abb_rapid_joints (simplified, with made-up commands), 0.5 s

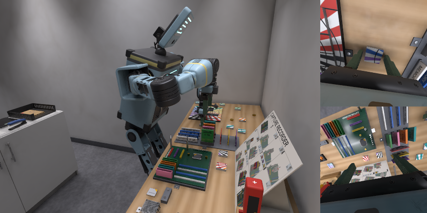R joints 112 45 -81 120 -81 99 -104, 396 -182 277, -1 0 -100, 0 100 0, 110. L joints 69 46 -84 128 55 -89 -100, 307 172 23, -1 1 -100, -3 -100 -1, 62. Torso joints 471. Base. Camera 547 -1048 602, -41 85 -34, 91 41 -6
T_ROB_R: MoveAbsJ [112.0,45.1,-80.9,119.7,-80.8,99.3,-104.3], v10, fine, tool0;
T_ROB_R: g_MoveTo 110.0;
T_ROB_L: MoveAbsJ [69.2,45.9,-84.5,128.3,55.3,-89.1,-100.3], v10, fine, tool0;
T_ROB_L: g_MoveTo 61.8;
Set_torso [470.9];
Set_base [0.0,0.0,0.0];

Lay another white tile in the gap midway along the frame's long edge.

T_ROB_L: MoveAbsJ [69.1,46.1,-84.6,128.5,54.6,-88.9,-100.1], v10, fine, tool0;
T_ROB_L: g_MoveTo 36.8;
Set_base [0.1,0.0,0.0];
